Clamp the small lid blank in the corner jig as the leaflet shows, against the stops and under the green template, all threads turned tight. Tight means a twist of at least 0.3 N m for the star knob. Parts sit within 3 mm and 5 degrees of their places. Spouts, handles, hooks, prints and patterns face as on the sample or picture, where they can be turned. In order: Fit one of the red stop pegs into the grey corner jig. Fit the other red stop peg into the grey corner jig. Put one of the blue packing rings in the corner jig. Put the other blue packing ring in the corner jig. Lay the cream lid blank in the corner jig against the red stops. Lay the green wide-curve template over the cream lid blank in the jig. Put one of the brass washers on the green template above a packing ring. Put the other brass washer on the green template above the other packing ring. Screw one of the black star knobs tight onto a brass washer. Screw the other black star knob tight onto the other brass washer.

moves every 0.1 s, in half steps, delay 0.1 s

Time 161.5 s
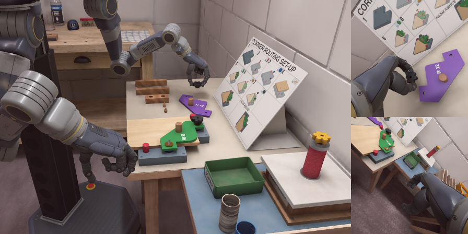C529 R466606378500600500592500540056t514512624i524582625m506583625r490540566l478539559e395601399 L524624548501600501400501494030t515478624i524432626m506433625r490457556l478458551e439614580

L470486405e544496485
L472484405500498500500e556492485
L474484403500496500500e568488479
L474486403e573484470
L474486403500498500500e577482460
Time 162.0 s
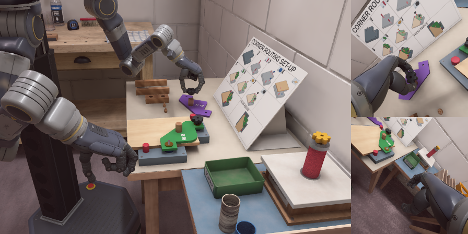C529 R466606378500600500592500540056t514512624i524582625m506583625r490540566l478539559e395601400 L517620521500600500400500492030t515478624i524432626m506433625r490457556l478458551e452613574

L474484403500498500500e577478448
L474484403498498500500e571476436
L474484401498498500500e562474429
L474486401e554470421
L474486403498498500500e544470417
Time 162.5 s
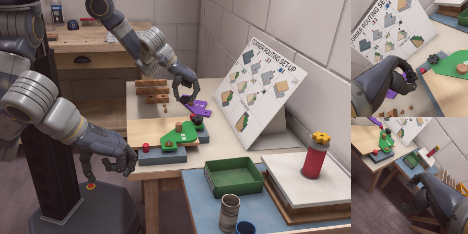C529 R466606378500600500592500540056t514512624i524582625m506583625r490540566l478539559e395601400 L510616494500600500401500489030t515478624i524432626m506433625r490457556l478458551e471607559

L474486411e556452429
L476486418e575422444
L478486420500498500500e565418439
L476486412500496502500e534436419
L474486405e506454408
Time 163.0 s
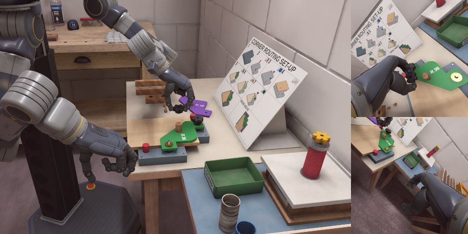C529 R466606378500600500592500540056t514512624i524582625m506583625r490540566l478539559e395601400 L504613469500600500401501487030t515478624i524432626m506433625r490457556l478458551e488591540

L474486403498498500500e490464406
L474496411e480472416
L478516420498498500500
L485534444
L494542478
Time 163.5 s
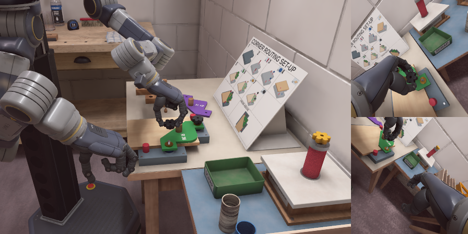C529 R466606378500600500592500540056t514512624i524582625m506583625r490540566l478539559e395601400 L497614444500600500401500485030t515478624i524432626m506433625r490457556l478458551e485582516

L498534500
L500516504t501488498m500503500
Lt501490498i499507498m500502500
hold
hold
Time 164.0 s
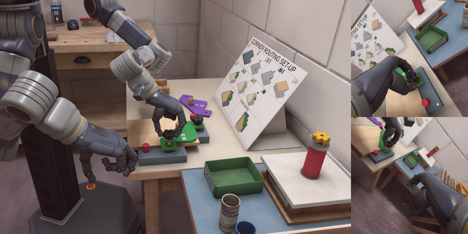C529 R466606378500600500592500540056t514512624i524582625m506583625r490540566l478539559e395601400 L497620442500600500401500485031t515478624i524431626m506433626r490457556l478458551e482584514

hold
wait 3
L500498506
hold
hold
hold
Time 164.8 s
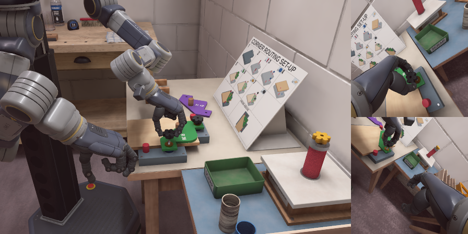C529 R466606378500600500592500540056t514512624i524582625m506583625r490540566l478539559e395601400 L497619443500600500401500485031t515478624i524431626m506433626r490457556l478458551e483584515

L498504502
L500508502
L500510504
L498508504
L498508502
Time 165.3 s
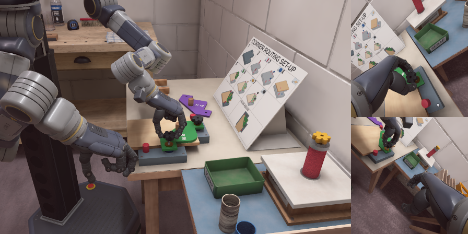C529 R466606378500600500592500540056t514512624i524582625m506583625r490540566l478539559e395601400 L497621443500600500401500485031t515478624i524431626m506433626r490457556l478458551e482585515

L498508502
L500506504
hold
hold
hold
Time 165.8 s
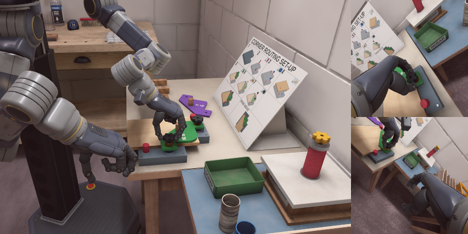C529 R466606378500600500592500540056t514512624i524582625m506583625r490540566l478539559e395601400 L497623443500600500401500485031t515478624i524432626m506433626r490457556l478458551e482586515

L498504502
L498510502500504498500
L500508502500530498500e515502526
L500502504500560500500e529504553
L500502504500582502500t501487497i498508498m500503499
L500502504500594500500t500486497i498509498
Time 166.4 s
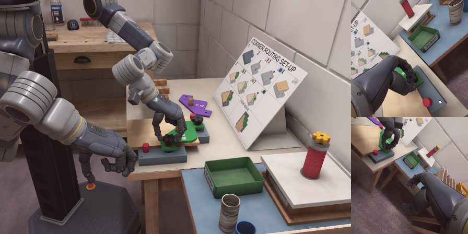C529 R466606378500600500592500540056t514512624i524582625m506583625r490540566l478539559e395601400 L497624442501600500400501500031t516478624i524432625m506433625r490457556l478458551e485587521

L500502504500594500500t500485497e526500583
L500502504500582500500
L500502504500550500500
hold
L500502504500504500500
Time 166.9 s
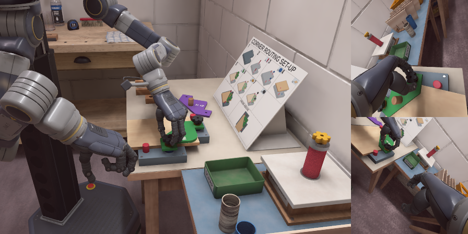C529 R466606378500600500592500540056t514512624i524582625m506583625r490540566l478539559e395601400 L497624443500600500431500572030t516478624i524431626m506434625r490457556l478458551e490587539

hold
hold
L500502502500496500500t499493499i499505499m500502500
Lt500501500i500501500m500501500
Lt500501500i500498500m500498500
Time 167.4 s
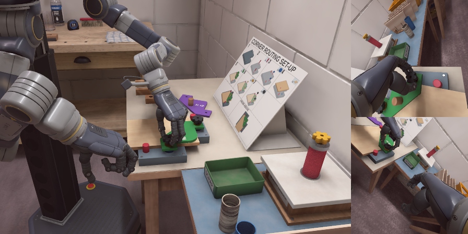C529 R466606378500600500592500540056t514512624i524582625m506583625r490540566l478539559e395601400 L497624442500600500431500573031t516478624i524431626m506434625r490457556l478458551e490587539

L498502502t500502500i500497500m500497500
L498500502500502500500t500503500i500496500m500495500
L502500502500504500500t500507500i500491500m500489500r500501502l500501501
L526498499t499508500i500491500m500489500r500503503l500500503
L550498495t499504500r500501505l500501503e510484498
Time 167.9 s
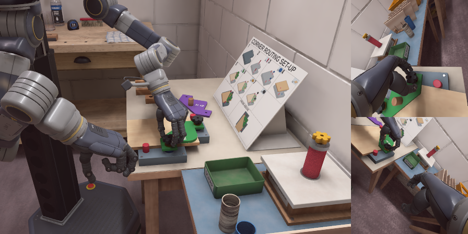C529 R466606378500600500592500540056t514512624i524582625m506583625r490540566l478539559e395601400 L498625442500600500432500573041t516483624i524426626m506427625r490457556l478459551e490587539

L552498483500496500500r500501503l501502506e510480486
L539498471498494500500r500499505e505484470
L513498462498494500500t500496500r500501505l500500503e499488460
L491498458500492498500t503495500l500500502e495488454
L469498467500492498500t505496500r500500502
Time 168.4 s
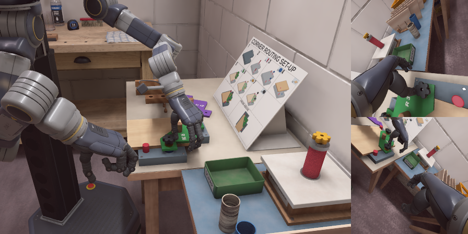C529 R466606378500600500592500540056t514512624i524582625m506583625r490540566l478539559e395601400 L509625437500600500429500571054t511489624i524419626m506420625r490459564l478461558e492583534

L454500483500492500500t506499500r500500501
L450500509498492500500t506503501
L457502533498492500500t504506501
L479502546500492500500t501507501
L503500550500492500500t498507500
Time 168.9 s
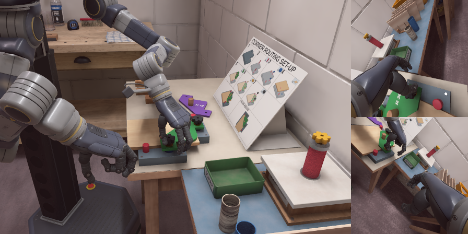C529 R466606378500600500592500540056t514512624i524582625m506583625r490540566l478539559e395601400 L499624434500600499425500566047t519482624i524419626m506420625r490460566l478461559e490585530

L525500541500492500500t496505500
L541500527502492500500t495503500e508494520
L544500503500494500500t494500500e510484498
L540500481500494500500t496497500
L521498464500494500500t498495500
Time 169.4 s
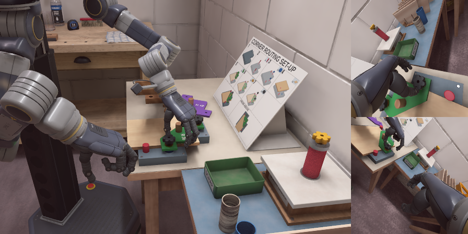C529 R466606378500600500592500540056t514512624i524582625m506583625r490540566l478539559e395601400 L505625443500600500420500560057t517492625i524419626m506420625r490460566l478461559e491585536

L501498458500494500500t501494500
L475498463498492500500t504494500
L457498475498492500500t507497500
L448500499500492500500t507503500
L450502523500492500500t506507501
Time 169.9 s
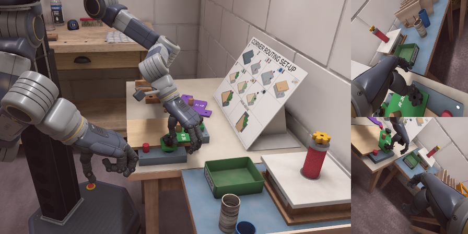C529 R466606378500600500592500540056t514512624i524582625m506583625r490540566l478539559e395601400 L507625433500600500416500555046t510480624i524419626m506420625r490460566l478461559e490583526

L469502543500492500500t502509501e501514524
L493502552500492500500t498508501e505512536
L517502546500494500500t496506500e505508534
L535500533500494500500t495503500
L542500511500492500500t495500500
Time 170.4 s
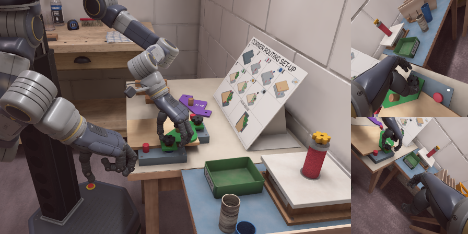C529 R466606378500600500592500540056t514512624i524582625m506583625r490540566l478539559e395601400 L501625442500600500412500548055t519490625i524419626m506420625r490460566l478461559e489586533

L542500489500492500500t496497500
L527498469500494498500t498495500
L511498460500494498500t501494500
L485498458500492500500t505494500
L463498467498492500500t507496500
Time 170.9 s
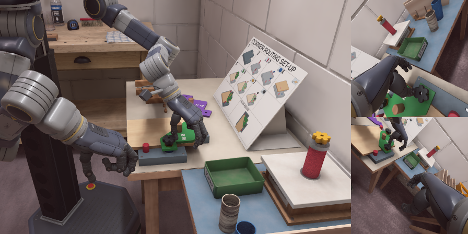C529 R466606378500600500592500540056t514512624i524582625m506583625r490540566l478539559e395601400 L511625439500600500409500542054t508488624i524419626m506420625r490460566l478461559e490584528

L450500489498492500500t508502500e492500480
L446502515500492500500t506506501
L461500537500494500500t502508501
L483500548500494500500t498508501
L509500548500492500500t496506500
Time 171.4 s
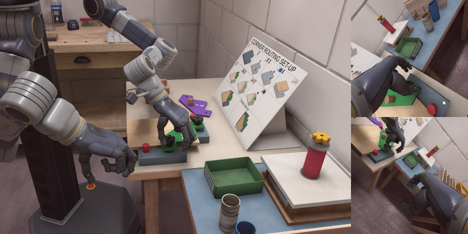C529 R466606378500600500592500540056t514512624i524582625m506583625r490540566l478539559e395601400 L501625437500600500407500536049t520484624i524419626m506420625r490460566l478461559e488585525

L529502539500492500500t495503500
L540500521500492500500t495500500
L544500499500494500500t496497500
L533498475500494500500t497495500e505478474
L517498462500492500500t500493500
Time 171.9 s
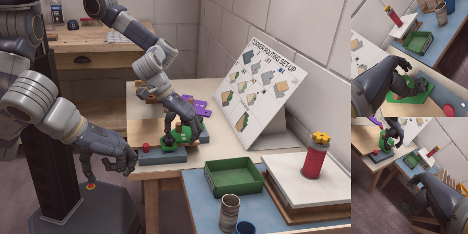C529 R466606378500600500592500540056t514512624i524582625m506583625r490540566l478539559e395601400 L507625445500600500404500529059t515493624i524419626m506420625r490460566l478461559e489586531

L493498458500492498500t505493500
L469498463500494498500t507496500
L454500481498494500500t508501500
L448502503498492500500t506506501
L455502529500492500500t502509501
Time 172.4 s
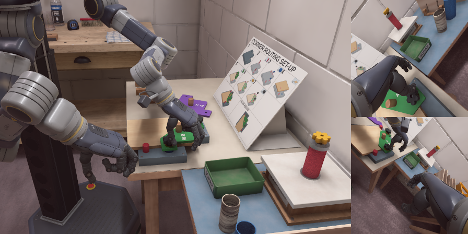C529 R466606378500600500592500540056t514512624i524582625m506583625r490540566l478539559e395601400 L508625436500600500403500524044t514479623i524419626m506420625r490460566l478461559e487583521

L471502545500492500500t499509501
L499500550500492500500t496508500e509510534
L521500548502494500500t493506500
L537502531502494500500
L544502517502492500500t488499500
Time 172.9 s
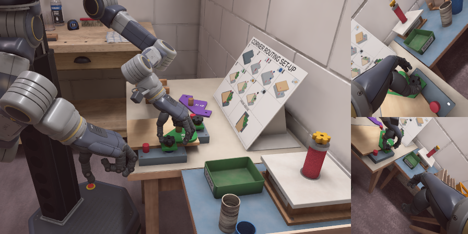C529 R466606378500600500592500540056t514512624i524582625m506583625r490540566l478539559e395601400 L502625444500600499401500516057t528492624i524419626m506420625r490460566l478461559e487586526

L534500513t484491500
L524500513t483483501
Lt481479500
Lt480475499
L518500516t478471499
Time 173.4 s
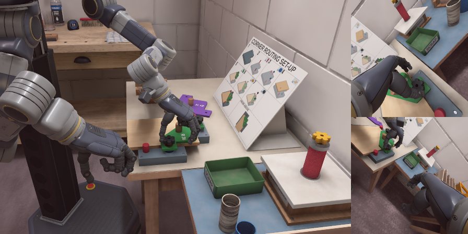C529 R465606378500600500592500540056t514512624i524582625m506583625r490540566l478539559e395601400 L505626444499600499401499513070t529505623i524419626m506420625r490460566l478461559e487586526

L505500530t477468498
L491500544t477466496
L475500525t486469494
L456498491t502501501
L459496469t509513504e493488462
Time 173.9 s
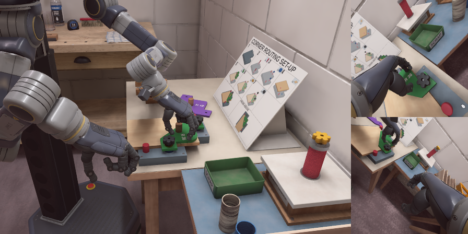C529 R467606379500600500591500540056t514512624i524582625m506583625r490540566l478539559e395601400 L504626450500600500401500511036t505471620i524419626m506420625r490460566l478461559e487589530

L473498461t510516504
L489498474
hold
hold
hold
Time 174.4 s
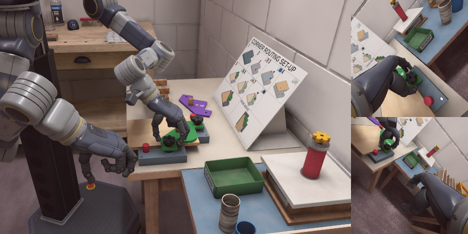C529 R466606378500600500592500540056t514512624i524582625m506583625r490540566l478539559e395601400 L497626442500600500401500512051t514486624i524419626m506420625r490460566l478461559e485586522

L498500502
hold
hold
hold
L498496508500470500500
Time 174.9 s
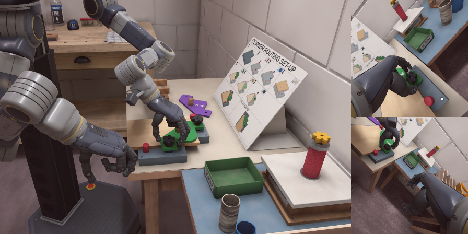C529 R466606378500600500592500540056t514512624i524582625m506583625r490540566l478539559e395601400 L497626442500600500401500512051t514486624i524419626m506420625r490460566l478461559e485587523

L496494510500446500500
L494496506500460500500
hold
hold
hold
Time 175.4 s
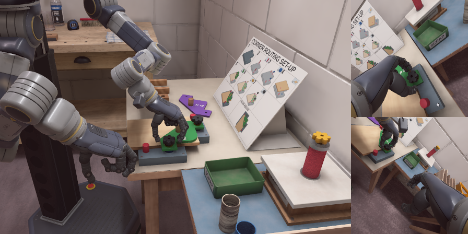C529 R466606378500600500592500540056t514512624i524582625m506583625r490540566l478539559e395601400 L497625443500600500401500485051t514486624i524419626m506420625r490460566l478461559e482586516

L500498502500498500500t501494500i500505500m500505500
L500498502500496500500
Li500505500m500505500
L498498502t500496500i500506500m500505500
L498498502500502500500t500497500i500506500m500505500
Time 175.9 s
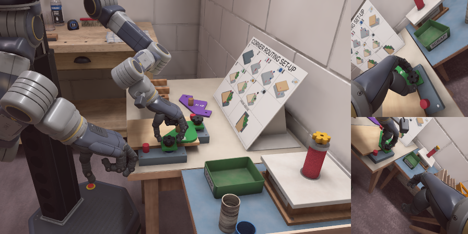C529 R466606378500600500592500540056t514512624i524582625m506583625r490540566l478539559e395601400 L497625444500600500401500484041t515481624i524424626m506425625r490460566l478461559e482586516

L498498502500504500500t500497500i500506500m500505500
Lt500497500i500506500m500505500
L500500502500498500500t500496500i500506500m500505500
Li500502499m500505500
L498498502498508500500t500501500m500505500
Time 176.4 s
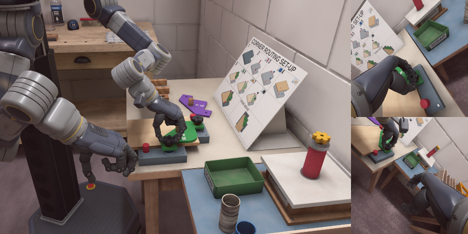C529 R466606378500600500592500540056t514512624i524582625m506583625r490540566l478539559e395601400 L497625444500600501401500485029t515477624i524432626m506432625r490460566l478461559e482586516

L500500502498542500500t500499500i500503500m500501500e523502538
L502500502500574500500t501481495i498512497m500508496r500500499l501500499
L500498502500588500500t502466488i498519494m500514493r500500497l501500497
L500500500500592500500t504454478i497525490m499520490e528500581
L500498500498592500500r500500497l501500497
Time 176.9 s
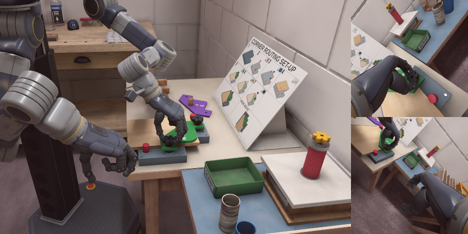C529 R466606378500600500592500540056t514512624i524582625m506583625r490540566l478539559e395601399 L498625444500600500405500531025t516475624i524434626m506436624r490460565l479461558e487587528

L500498500498592500500t505456478i495527489m500515493r500500497l501499498e524488570
L500498498500592500500l501499498
L496498498500588500500r500500497l500500498
L490498498498558500500t500455478i488528488m501510495l500500498
Lt494455478i488528489m501505498r500499497l500500498
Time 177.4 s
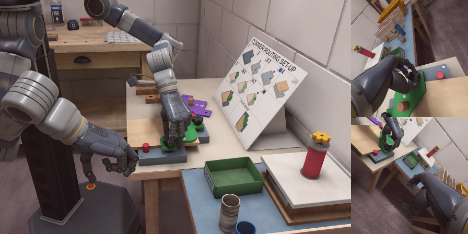C529 R466606378500600500592500540056t514512624i524582625m506583625r490540566l478539559e395601399 L500625443501600501459500591020t525475624i532433626m505446621r490460560l479460554e494584545

Li490530487m500503498l500499498
Lt492456478m500507497
Lt492457478r499499498
Lt491456478i494528489l500499499
hold
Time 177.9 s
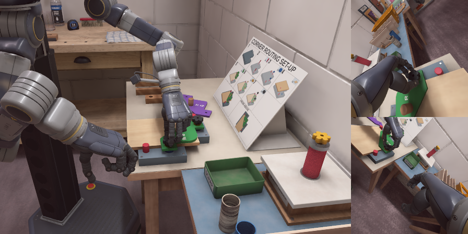C529 R466606378500600500592500540056t514512624i524582625m506583625r490540566l478539559e395601400 L500625443501600499466501594020t525474624i527433626m506444622r490459557l479459552e494584546

Lt490456477i493530487m500506497r500498499
Lt493465486i495523492m500505498r500499500
Lt496488497i498508498m500502499
L490500498500502502500t500501500i501499500m500499500r500501500
L492500498500502502500t500502500i502498500m500498500r500501500
L490500498502504502500t500503500i501497500m500496501
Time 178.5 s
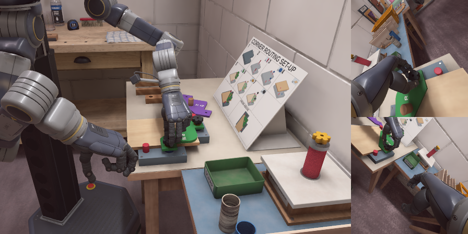C529 R466606378500600500592500540056t514512624i524582625m506583625r490540566l478539559e395601400 L499625443501600499466501594022t525475624i524431626m506444622r490458556l478458551e494584546

Lt500503500i501496500m500495501
L490498498500500500500t495510500i500490499m501481502r500501504l500500503
L492498498500500500500t493515500i499482499m501472503r500501503l500501503
L492496498500502502500t492521500i498479499m501460502r500501507l501502506
L496480504i499486500m501467499l500501503e508484500
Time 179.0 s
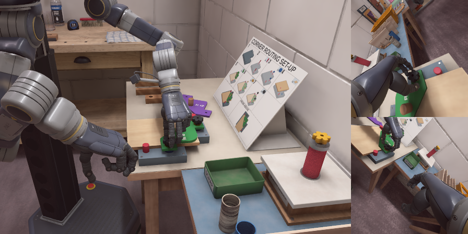C529 R466606379500600500592500540056t514512624i524582625m506583625r490540566l478539559e395601400 L499625443500600499468501595046t521485624i525419626m506428624r490459559l478459553e494584546

L500460516t497509500i499494500m500488500
L499448544500496500500t498503500m500501501r500500502l500500502
L496446572500492500500m500506501r500500502
L494448588500490500500i500501500r500500502
L494452592500490500500l500500501e496492572
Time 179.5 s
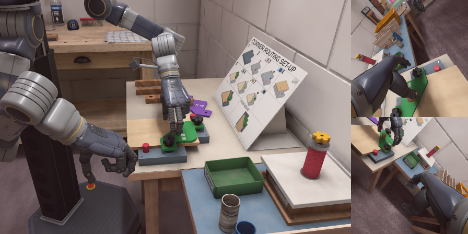C529 R466606378500600500592500540056t514512624i524582625m506583625r490540566l478539559e395601400 L498615451500600500466500594081t516501624i524405626m507404625r490460565l478460558e495580553

L494454590500492500500e494488572
L494452590502492500500e490488570
L496452592502490500500l501501501e485488568
L496452592502490502500e481488568
L494454590500490502500e475490567
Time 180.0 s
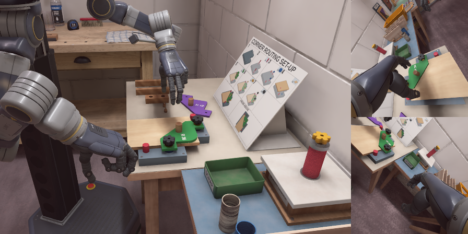C529 R466606378500600500592500540056t514512624i524582625m506583625r490540566l478539559e395601400 L497602476501600499458501591080t516501624i524406625m507405625r490460566l478460559e492578573

L494460584500492500500e471490563
L497482562502494500500
L499504534
L498508514
hold
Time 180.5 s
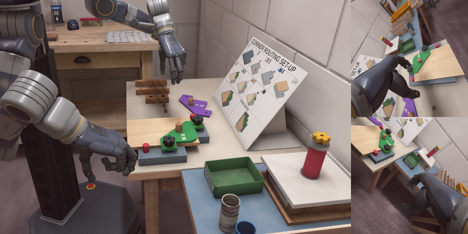C529 R466606379500600500592500540056t514512624i524582625m506583625r490540566l478539559e395601399 L496595494500600500452501588080t515501624i524406625m507405625r490460566l479461559e485578588

L498500502
hold
hold
hold
hold
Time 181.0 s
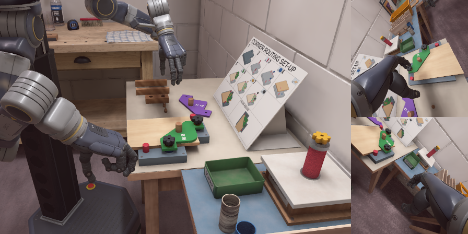C529 R466606378500600500592500540056t514512624i524582625m506583625r490540566l478539559e395601400 L496595495500600500452500588080t515501624i524406625m507405625r490460566l479461559e485578588

hold
L498500500
hold
hold
